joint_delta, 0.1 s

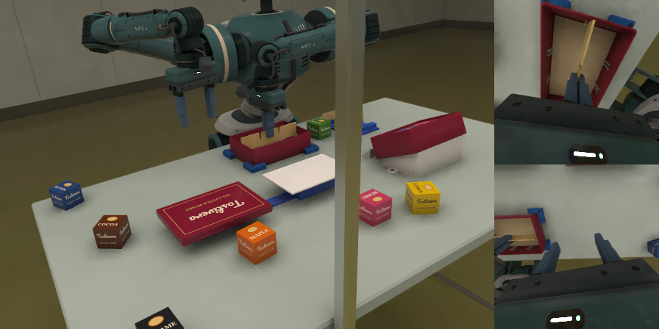R joints 7 110 6 116 114 -93 15, 331 -402 165, 0 0 -100, 20 -98 0, 66. L joints 101 -19 -93 82 101 -84 11, 296 -189 61, 0 -1 -100, -100 -1 0, 2. Torso joints 313. Base. Camera 1210 -765 469, -80 44 -42, 51 86 -8

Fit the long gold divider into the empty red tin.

R500499499501499501500500 L489498478503492520502501 T501 B500500500
